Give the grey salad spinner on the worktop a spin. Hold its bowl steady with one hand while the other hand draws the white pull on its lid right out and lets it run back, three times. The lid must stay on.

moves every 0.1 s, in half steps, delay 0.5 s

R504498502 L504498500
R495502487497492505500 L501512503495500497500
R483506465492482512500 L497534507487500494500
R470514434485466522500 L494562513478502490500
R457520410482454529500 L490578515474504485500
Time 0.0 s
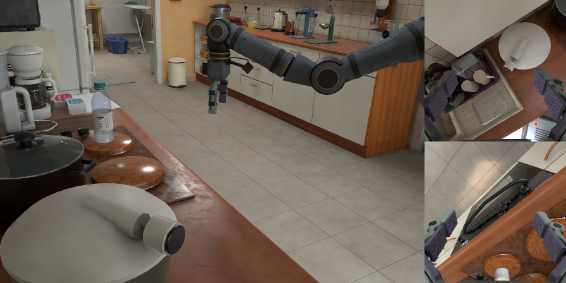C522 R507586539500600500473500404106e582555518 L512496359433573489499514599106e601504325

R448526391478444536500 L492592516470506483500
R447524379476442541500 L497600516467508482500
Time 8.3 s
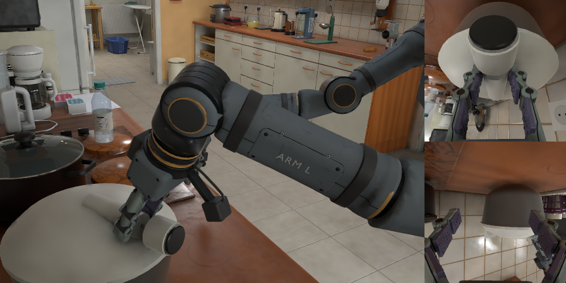C522 R478601455455549425586500449097e585562496 L477576370461587531446506416037e576553344

L515490561500476500500
L516492577501474503500
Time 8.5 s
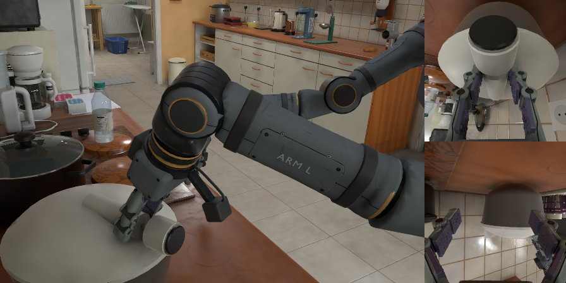C522 R478601455455549425586500449097e585562496 L477576370461587531446506416037e576553344

L518496591502470501500
L518496595502470501500
L517496597504470500500
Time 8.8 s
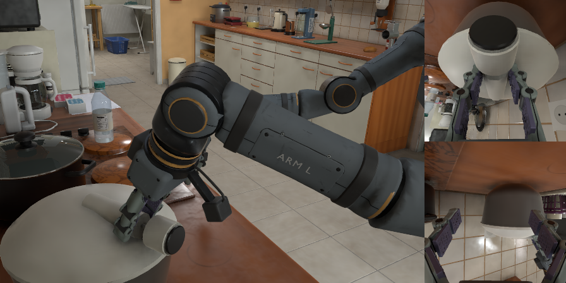C522 R478601455455549425586500449097e584562496 L477576371461587531447506415037e576553344

L515496598504470500500
L513496597504468500500
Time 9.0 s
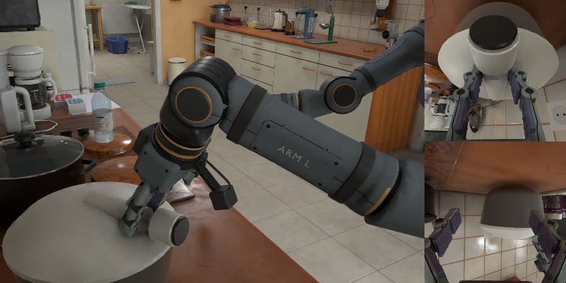C522 R478601455455549425586500449097e584562496 L478576375459587526454505411037e576556345

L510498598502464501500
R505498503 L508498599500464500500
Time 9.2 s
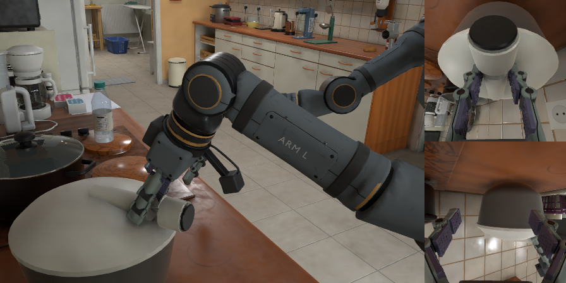C522 R478601455455549425586500449097e584562496 L479576382456587521464504407037e576560349

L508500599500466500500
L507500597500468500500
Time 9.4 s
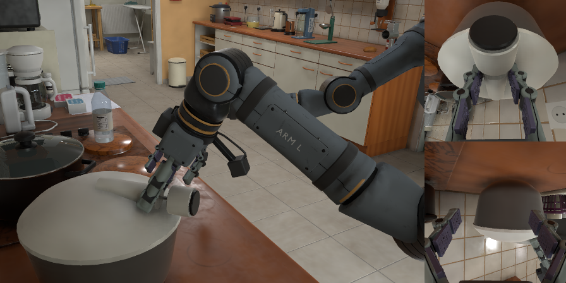C522 R478601455455549425586500449097e584562496 L481576391453587516475504403038e574566357

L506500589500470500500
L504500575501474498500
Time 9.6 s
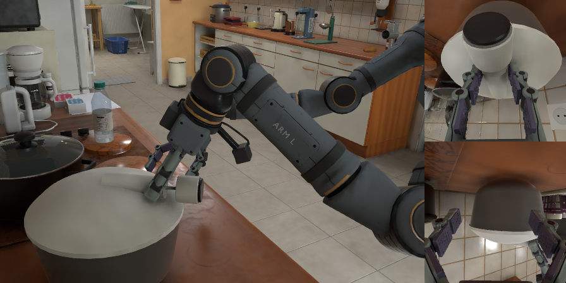C522 R478601455455549425586500449097e584562495 L482575399452587513484506401040e572572368

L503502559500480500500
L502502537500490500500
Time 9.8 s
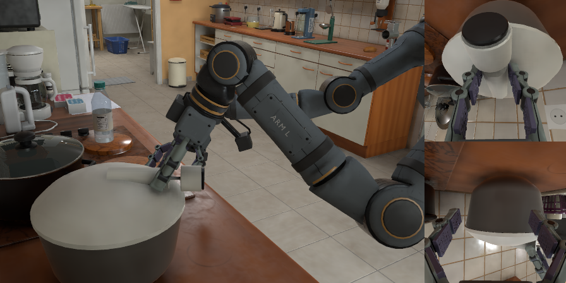C522 R478601455455549425586500449097e585562495 L482575408450587507496506400040e571576382

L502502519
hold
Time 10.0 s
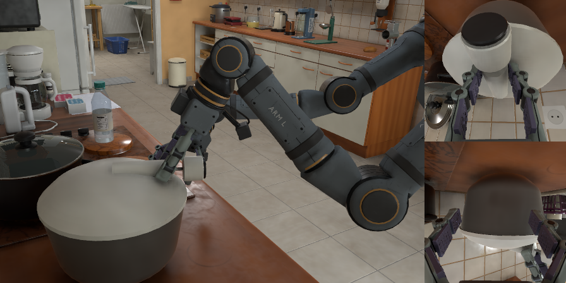C522 R478601455455549425586500449097e585562495 L483575416450586501508506400040e571578397

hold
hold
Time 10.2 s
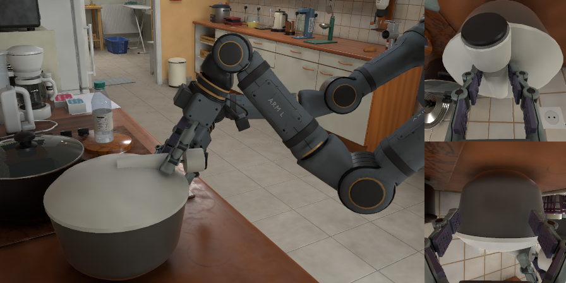C522 R478601455455549425586500449097e585562495 L483575422450587497515506401040e572578409

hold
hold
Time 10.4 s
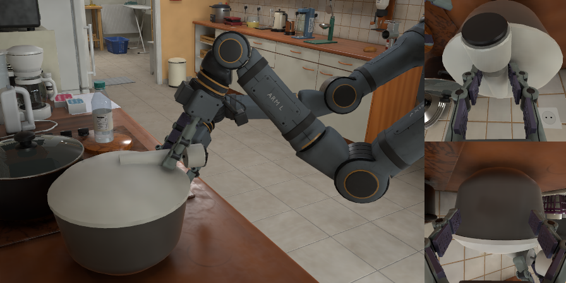C522 R478601455455549425586500449097e585562495 L483575427450587494522505403040e573577415

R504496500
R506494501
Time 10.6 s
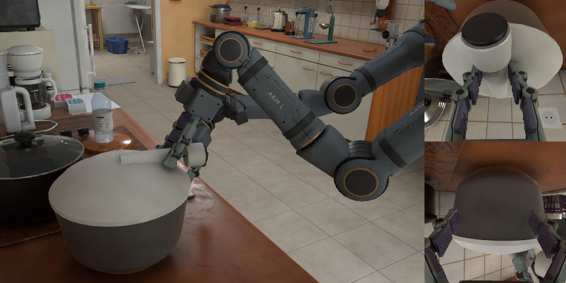C522 R478601455455549425586500449097e585562495 L483575428450586493523505403039e573577416

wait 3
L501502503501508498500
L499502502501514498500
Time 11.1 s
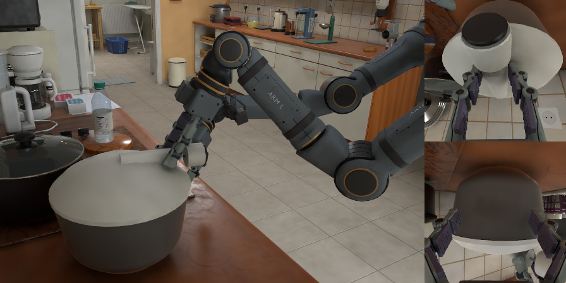C522 R478601455455549425586500449097e585562495 L483575428450586493523505403039e573577416

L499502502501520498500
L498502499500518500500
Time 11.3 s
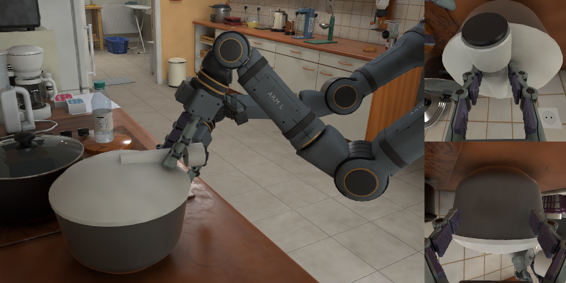C522 R478601455455549425586500449097e585563495 L483575428450586493523505403039e573577416

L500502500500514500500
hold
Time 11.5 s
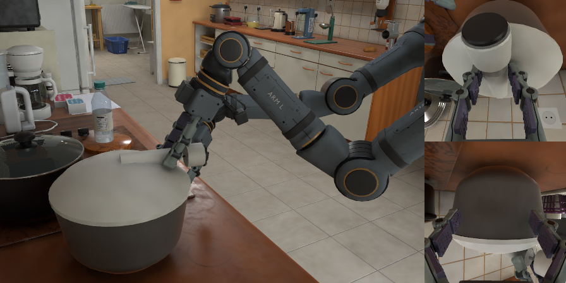C522 R478601455455549425586500449097e585563495 L483575428450586493523505403039e573577416

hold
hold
